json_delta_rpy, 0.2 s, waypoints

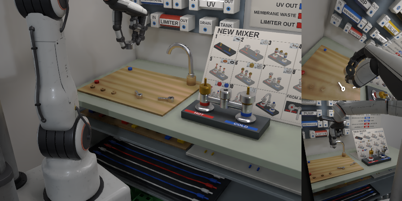R 525 295 220, 3 2 -100, 100 4 3, 41, tips 21 34 177, 34 96 178, 8 96 177, -14 60 80, -31 59 72. Base. Camera -274 -738 587, 59 68 -43, 74 -67 -4

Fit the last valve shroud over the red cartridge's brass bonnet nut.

{"arm": {"position": {"x": 12.2, "y": -99.5, "z": 3.2}, "rotation": {"roll": -0.2, "pitch": 0.2, "yaw": -2.0}, "grip": 0.20, "thumb": {"thumb_x": 2.1, "thumb_y": 19.5, "thumb_z": -4.4}, "index": {"index_x": -1.8, "index_y": -12.1, "index_z": -3.0}, "middle": {"middle_x": 1.0, "middle_y": -6.0, "middle_z": -2.0}, "ring": {"ring_x": -0.6, "ring_y": 0.7, "ring_z": -0.7}, "little": {"little_x": 0.8, "little_y": -0.4, "little_z": 0.7}}, "base": {"forward": 0.1, "left": -0.3, "turn_left": 0.0}}
